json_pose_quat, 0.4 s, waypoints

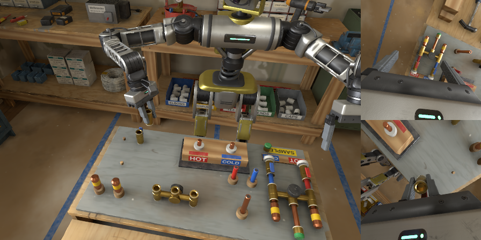R 393 -307 166, 13 22 -97, 87 -50 0, 28. L 546 272 264, 36 4 -93, 10 -99 0, 110. Base. Camera 1016 -125 739, -73 -8 -67, -12 99 0
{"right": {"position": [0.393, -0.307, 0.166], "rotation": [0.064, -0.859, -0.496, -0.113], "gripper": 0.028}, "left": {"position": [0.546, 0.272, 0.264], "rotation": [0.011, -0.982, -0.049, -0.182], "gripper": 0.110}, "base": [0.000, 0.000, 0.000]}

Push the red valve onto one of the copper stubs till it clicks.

{"right": {"position": [0.397, -0.253, 0.177], "rotation": [0.093, -0.689, -0.713, -0.091], "gripper": 0.018}}
